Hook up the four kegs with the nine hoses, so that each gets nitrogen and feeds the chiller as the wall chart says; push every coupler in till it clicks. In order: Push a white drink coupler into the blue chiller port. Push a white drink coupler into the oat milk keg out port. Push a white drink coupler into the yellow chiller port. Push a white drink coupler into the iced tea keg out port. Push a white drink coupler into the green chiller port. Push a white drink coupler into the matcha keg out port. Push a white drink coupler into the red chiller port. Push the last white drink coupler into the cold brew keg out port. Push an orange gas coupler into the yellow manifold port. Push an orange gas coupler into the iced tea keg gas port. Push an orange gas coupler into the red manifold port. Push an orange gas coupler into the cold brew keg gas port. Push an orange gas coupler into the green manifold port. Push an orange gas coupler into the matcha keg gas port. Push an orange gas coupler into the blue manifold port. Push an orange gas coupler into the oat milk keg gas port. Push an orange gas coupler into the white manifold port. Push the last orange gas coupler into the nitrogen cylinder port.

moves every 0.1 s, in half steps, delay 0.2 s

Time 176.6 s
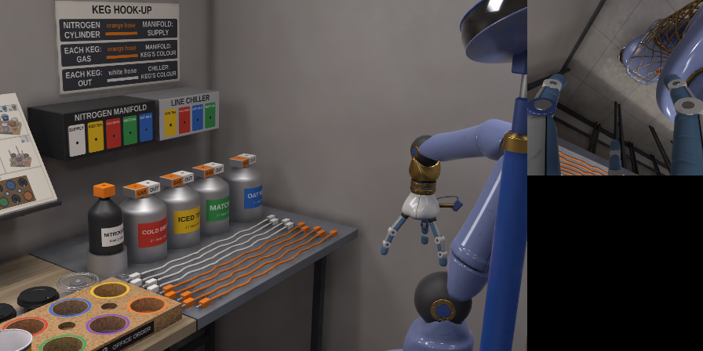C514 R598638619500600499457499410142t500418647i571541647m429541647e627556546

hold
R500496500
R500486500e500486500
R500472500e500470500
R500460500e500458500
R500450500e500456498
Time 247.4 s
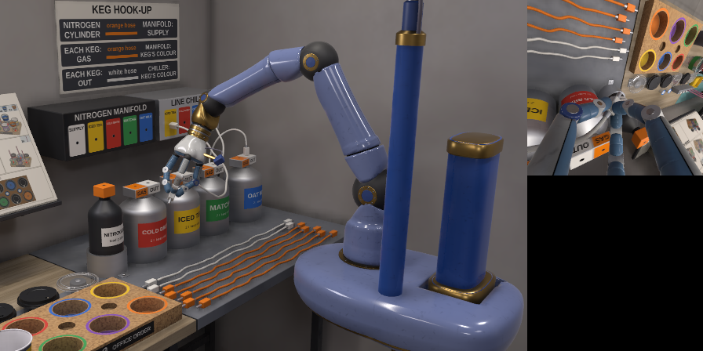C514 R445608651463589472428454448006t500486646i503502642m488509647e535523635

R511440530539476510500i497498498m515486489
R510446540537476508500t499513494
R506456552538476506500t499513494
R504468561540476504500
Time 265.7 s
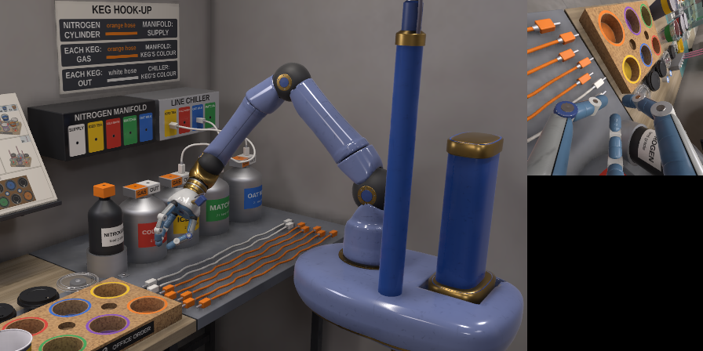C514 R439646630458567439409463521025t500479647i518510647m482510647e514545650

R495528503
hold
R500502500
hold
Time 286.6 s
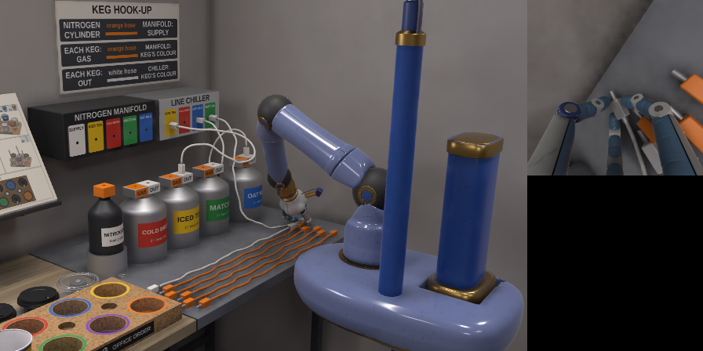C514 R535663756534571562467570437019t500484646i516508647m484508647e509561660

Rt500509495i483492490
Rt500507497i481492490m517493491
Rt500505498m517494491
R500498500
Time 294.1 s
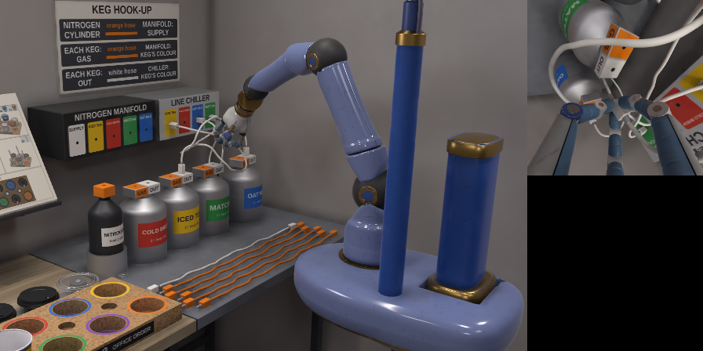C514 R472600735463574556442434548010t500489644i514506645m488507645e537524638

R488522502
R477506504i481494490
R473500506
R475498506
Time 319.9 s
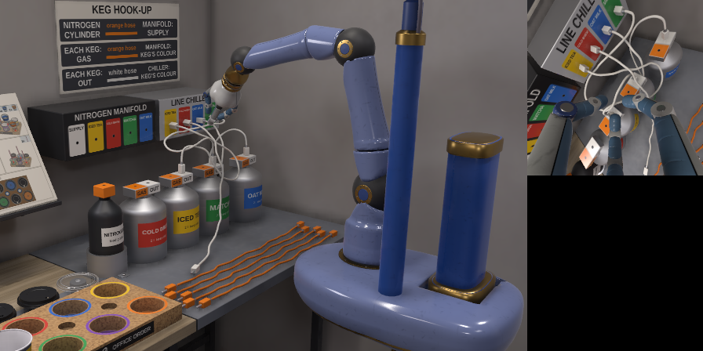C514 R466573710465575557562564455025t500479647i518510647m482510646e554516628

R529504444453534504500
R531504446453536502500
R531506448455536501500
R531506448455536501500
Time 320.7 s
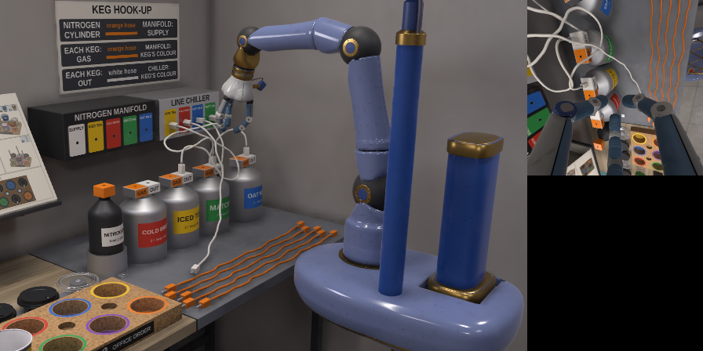C514 R478576687479596519525524406025t500479647i518510647m482510646e556515626

R512536451462542498500
R505546456464544500500
R498554461465544500500
R493558468465544500500
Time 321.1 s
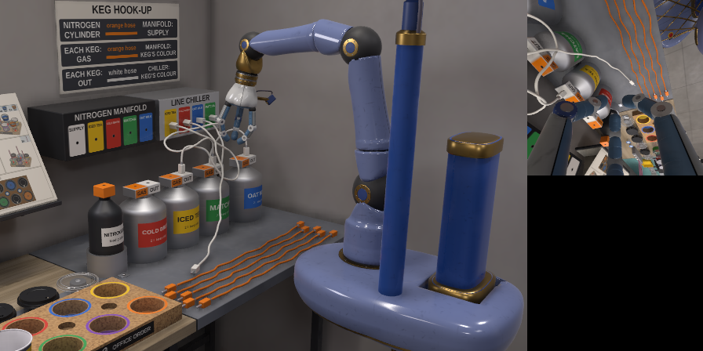C514 R482582676482598499495498400025t500479647i518510647m482510646e556515627

R488560472467544501500
R486562473468544499500
R486564473466544495500
R484564475463542490500
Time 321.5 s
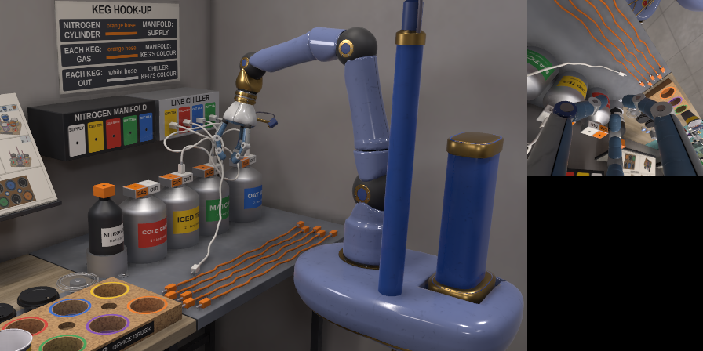C514 R479596668478596481460473412025t500479647i518510647m482510646e554516630

R484564475464538486500
R484564473464536482500
R484566471463534478500
R482568473463534476500e445534542
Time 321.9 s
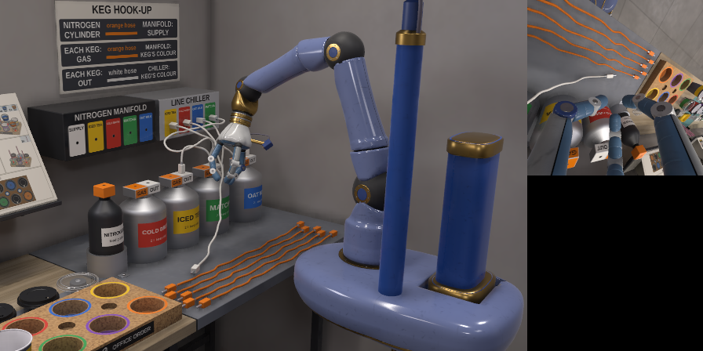C514 R476610662479590463434459437025t500479647i518510647m482510646e546520638

R480572472463532476500
R479578470466530474500
R472588475468528472500
R462596486472526475500
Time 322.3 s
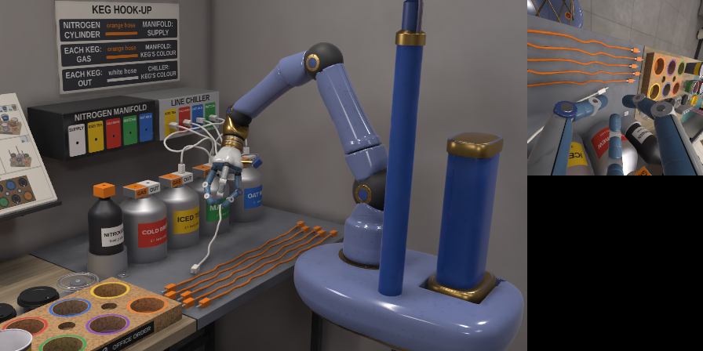C514 R472625656485582444415461466025t500479647i518510647m482510646e534529648

R448598506482516487500
R441592525
R451570528
R466544523
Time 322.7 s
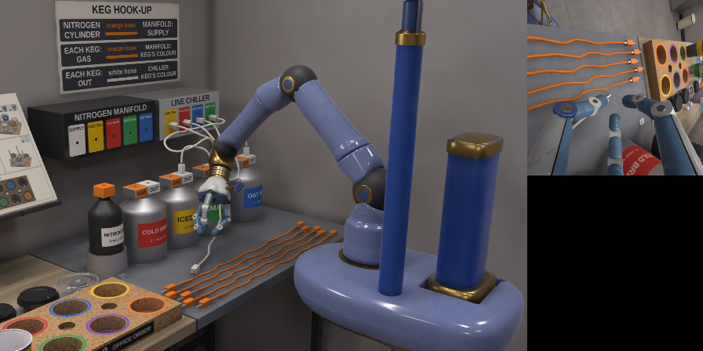C514 R462645656487575435407468481025t500479647i518510647m482510646e520546659

R484518512
hold
hold
hold
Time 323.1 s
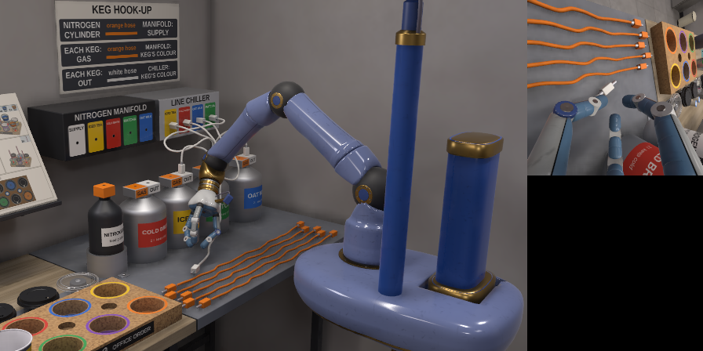C514 R458651659487575435407467481025t500479647i518510647m482510646e516552662

R501508492498502500500
R503518482496504501500
R502526476495506503500
R502528474493506503500
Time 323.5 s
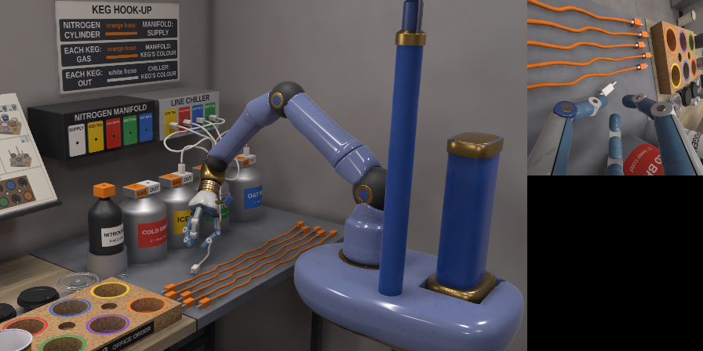C514 R458652657486574435407467483025t500479647i518510647m482510646e516552662

R502530474
R502530476
R501526482
R501524492
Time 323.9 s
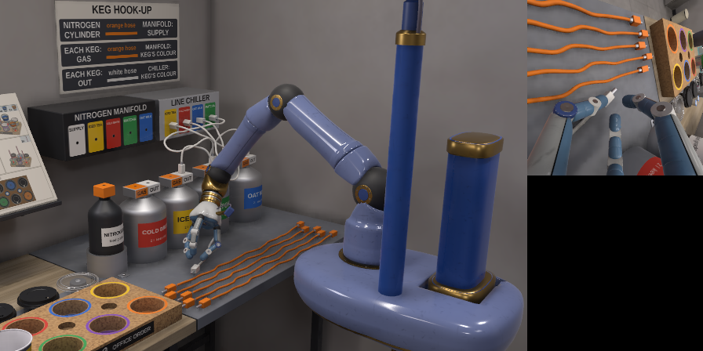C514 R458659651483572433407465486025t500479647i518510647m482510646e515554663

R500520498
R500514500
R500508500
hold
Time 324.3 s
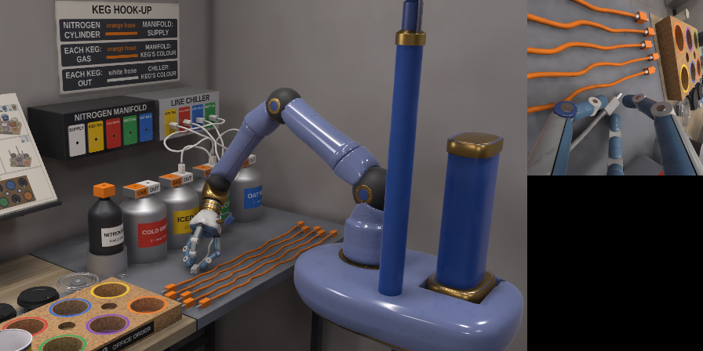C514 R458663650483572433407465486025t500479647i518510647m482510646e514557664

R500502500
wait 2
Rt500503500i497498500m502499500
Rt500505500i496497500m504498500
hold
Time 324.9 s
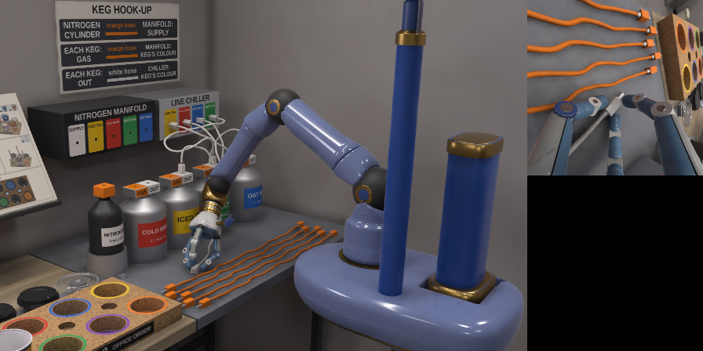C514 R458664650483572433407465486025t500480647i518510647m482510646e514557664

Rt500502499i497498499m502499499
Rt500507497i490495495m510494495
Rt500513493i484491490m516490490
Rt500513493i484491490m516490490
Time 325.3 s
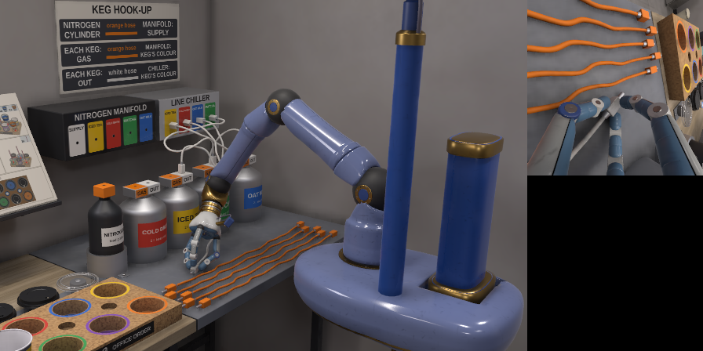C514 R458664650483572433407465486017t500483646i514507646m485509646e514557664

Rt500513494i490494494m514489491
Rt500510496i495497498m512490493
R502492502t500508496i497498499m510490494
R502484500t500509496i496497498m511489493
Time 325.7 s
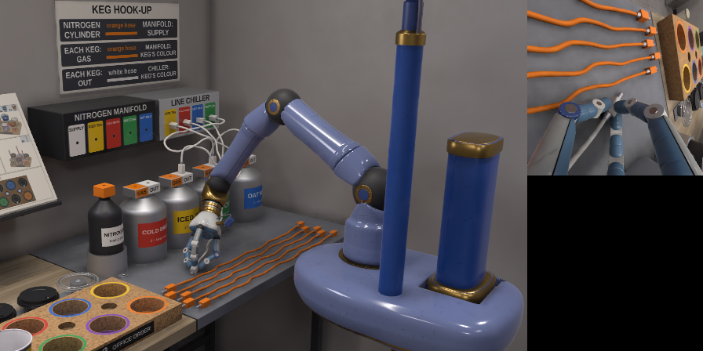C514 R458664650483572433407465486008t500486645i506503642m488509645e514557664

R500472500t500510495i495497497e502482486
R500462500m512488492
R502454498
R507452495
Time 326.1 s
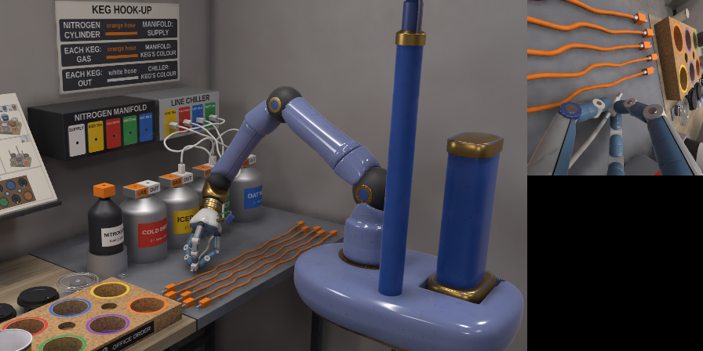C514 R458659651483572433407465486008t500485646i505503642m487509646e515553662

R516452488
R528454480m511487492
R530462479
R523474483t500513493i494497496m513486490
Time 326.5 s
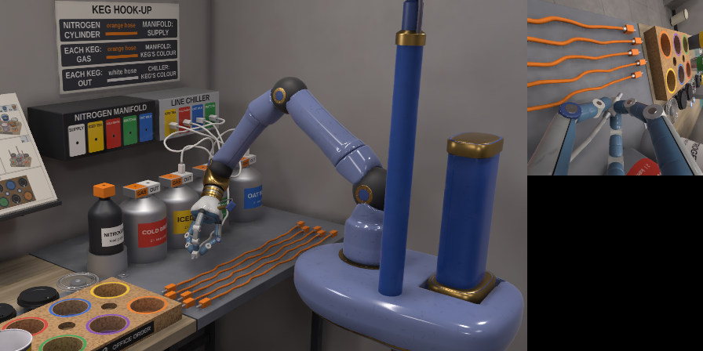C514 R461650649482572433407465487008t500485646i505503642m487509646e520545659

R511486492t500511495i496498498m511487492
R505494497
hold
Rt500511494i497498498
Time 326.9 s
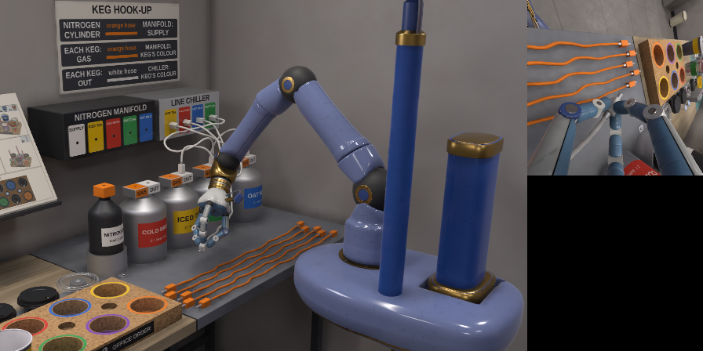C514 R465645646482572433407465487008t500485646i505503642m487508646e523541657

R500496500
R500472500502498500500
R502444500505496505500t499512494i498499499m511487492
R502422500516490513500
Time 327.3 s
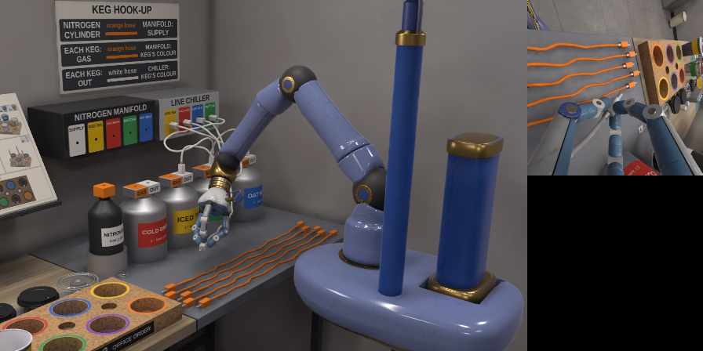C514 R465644646483572433407465486008t500485646i505503642m487508646e523540656

R502410500525484522500
R502412498530480525500t499513494m512486491
R504418499532478526500
R502426500532476526500t499513493
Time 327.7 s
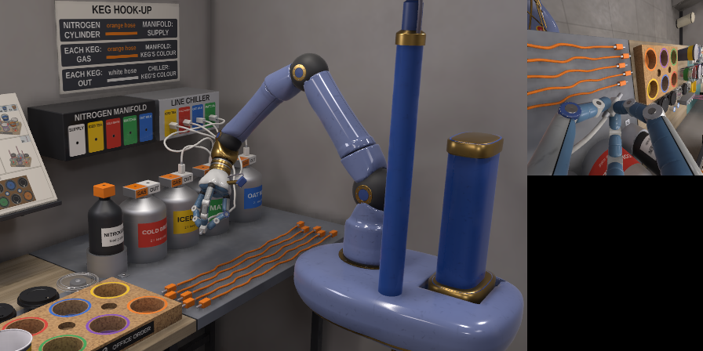C514 R465628646479578441414457474008t500485646i505503642m486508646e534528646

R502428500533476524500t499513493
R502432498533476522500
R500434500533476520500
R495436503534474518500
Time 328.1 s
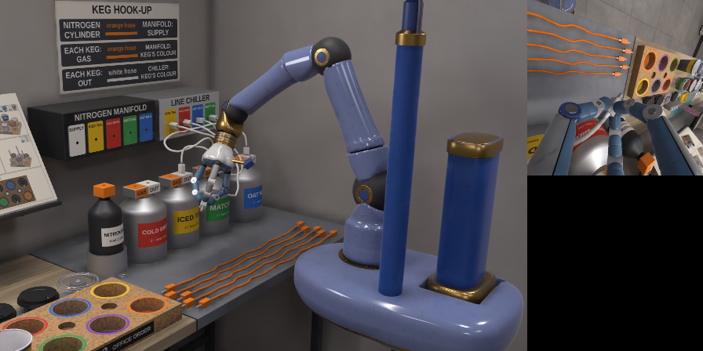C514 R465612647473586457428452449008t500485646i505503642m486508646e545520635

R491438507534474516500t499514493i499499500m513485491
R482442513536474516500
R472450520536474514500
R465462527536474514500
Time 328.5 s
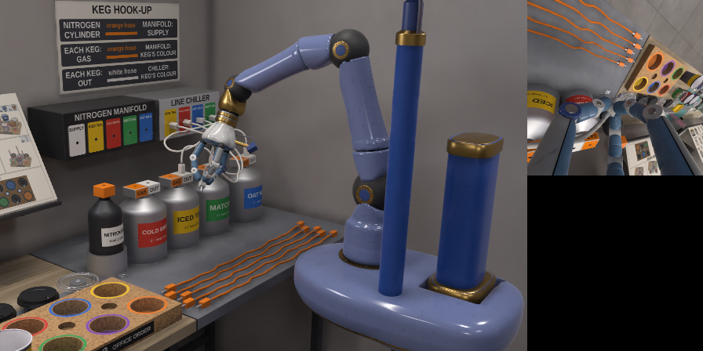C514 R464599648468591473446459426008t500485646i505503642m486508646e552516627

R461476530536476514500
R456484533536476514500t499515492i499498499m514484489
R452492533538478514500t499516491i497497498m516483487
R449496536539478512500t499518489i495496496m518482485
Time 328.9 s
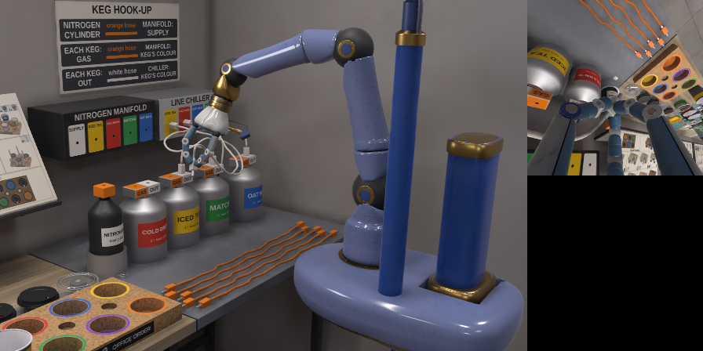C514 R458593653463592489463474411008t500485646i505503643m486507646e552516626

R447496538539476510500t499518489
R445498542539476508500t499516491m517482486
R440498545541478507500t499516491i495497497m516482487
R433500552542478505500
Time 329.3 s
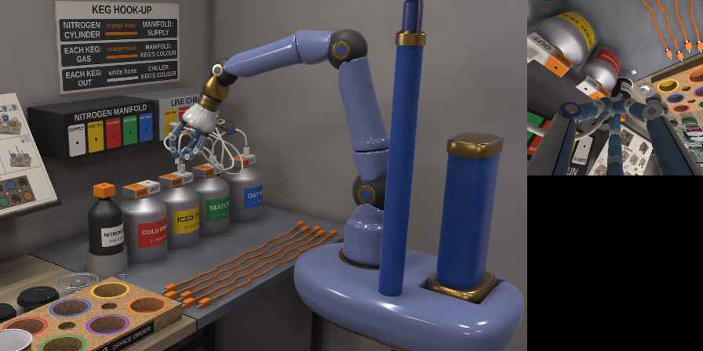C514 R447591661456590506481497402007t500485646i505503642m487507646e548517628

R426506555538480504500
R428528555524488502500
R437548551510496502500t499516491i496497498
R458552534t499516491
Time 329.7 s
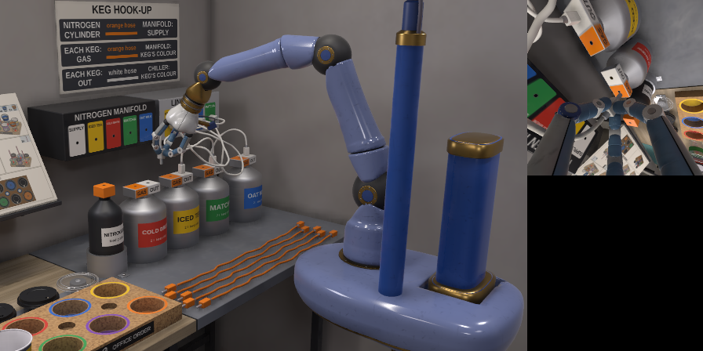C514 R433591672451584523497524403007t500485646i505502642m487507646e538521631

R481542517t499516491i497497498
R495524503t499516491m516481486
R500508500t499516491i497498498
Rt499517491
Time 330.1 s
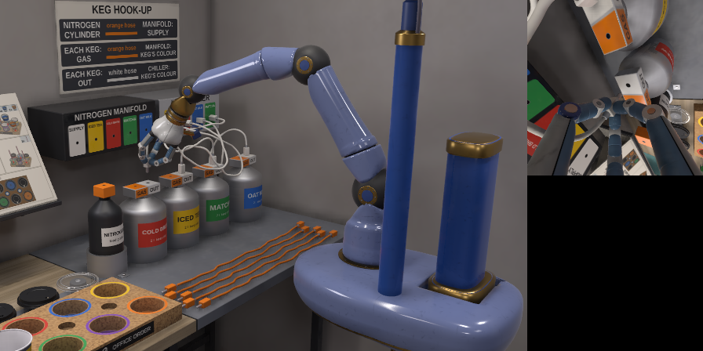C514 R423601680450583525499528404007t500485646i505502642m487507646e528528637

Rt499517491
Rt499517491i498498498
Rt499517491i498498499
Rt498517491
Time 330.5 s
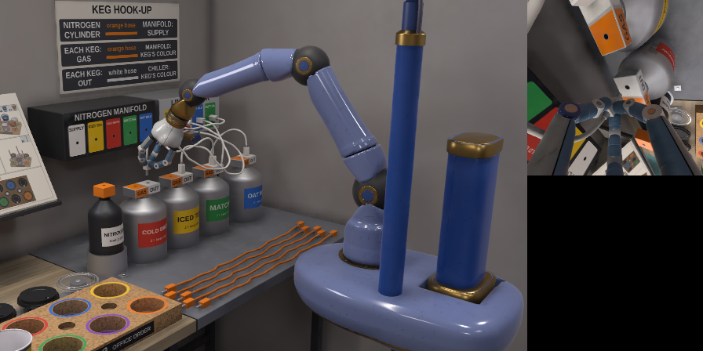C514 R423601680450583525499529404007t500485646i504502642m487507646e528528637

Rt498517491
R502502500t498517491
R502508498502500498500t498517491
R502516498503500496500t498517491i499498499
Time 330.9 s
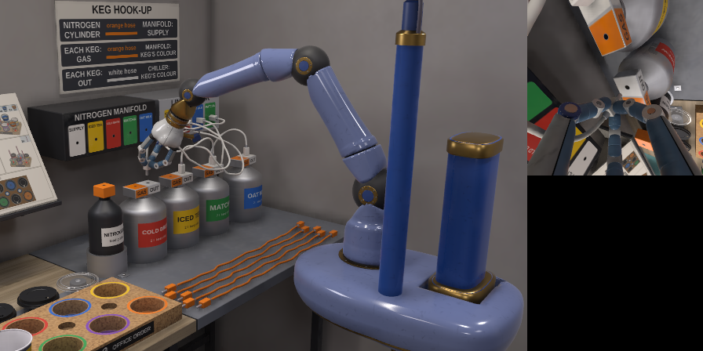C514 R423601680450583525499529404007t500485646i505502642m487507646e528528637

R503518496503500496500t498517491
R502516498503500496500t498517491
R502512498t498517491
R500508498t498517491
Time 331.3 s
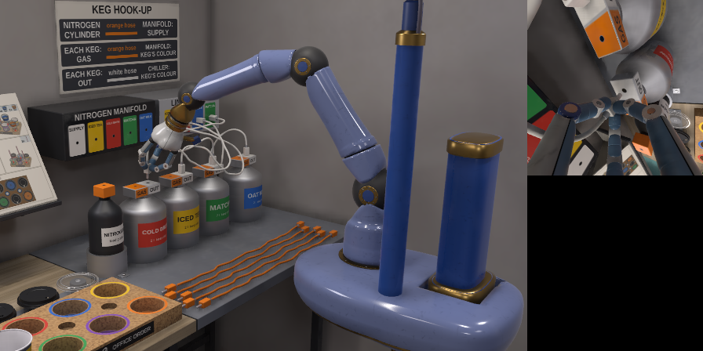C514 R424604679452583527499530405007t500485646i505502642m487507646e527528636

R500504500t498517490
Rt498517490
Rt498517490
Rt498517490
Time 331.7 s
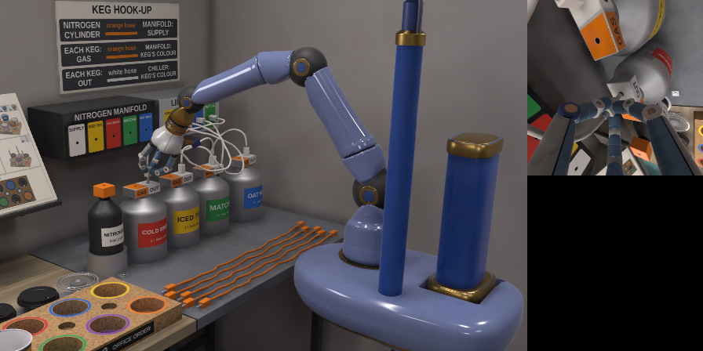C514 R424606679452584527500531405007t500485646i505502642m487507645e527528636

Rt498517491m516482486
Rt498517491
R500500498498500500500t498517491
Rt498517491
R500504500498500500500t498517491
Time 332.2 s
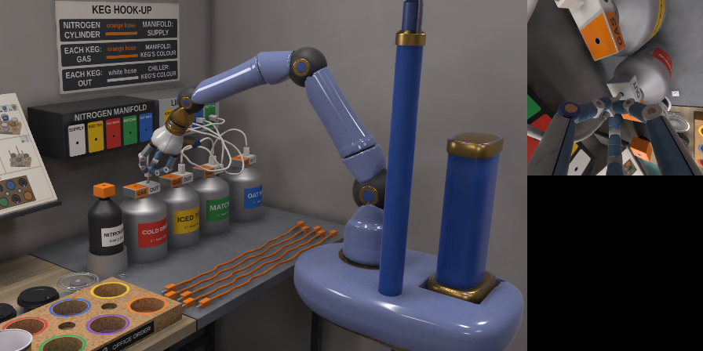C514 R424606679452584527500530405007t500485646i505502642m487507645e527528636

R500508502t498517491
R500510502t498517491
R500506500t498517491
Rt498517491
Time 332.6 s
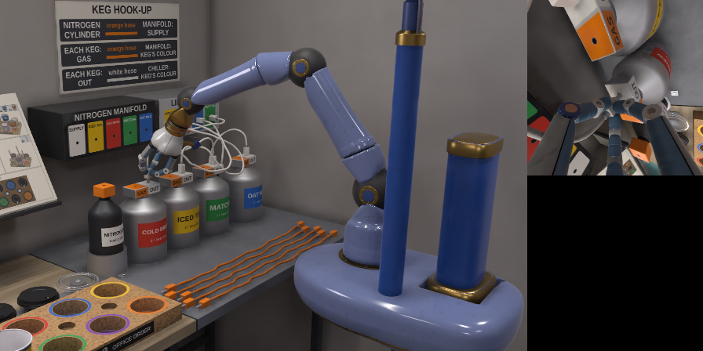C514 R424607679452584526500529404007t500485646i505502642m487507645e526529637

Rt498517491
Rt498517491
R500502500t498522486i496497497m522479481
R500504500498500498500t498526483i491494493m526477476
R498508502499500496500t498527482i490494493m527477475
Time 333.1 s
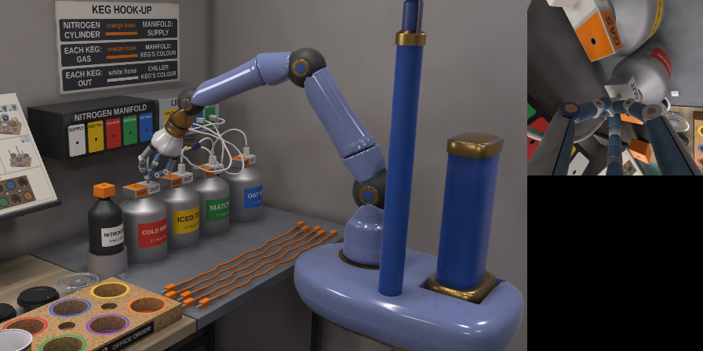C514 R424608679452584526500529404007t500485646i505502642m487507645e526529637

R498512502499500494500t498525484
R498516502t498524486m525477478
R498518502499500496500t498524486i491494494
R498516502t498524485m525477477
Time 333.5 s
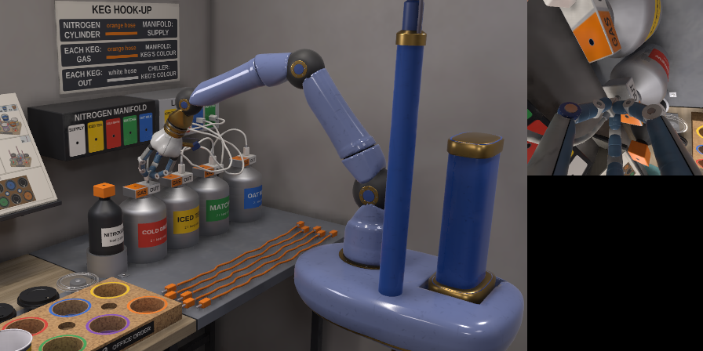C514 R424609679455585525500529404006t500486645i504502642m487507645e525530637

R498518502498500498500t498524485
R498520502498500498500t498524485
Rt498524485i492495495
Rt498524485
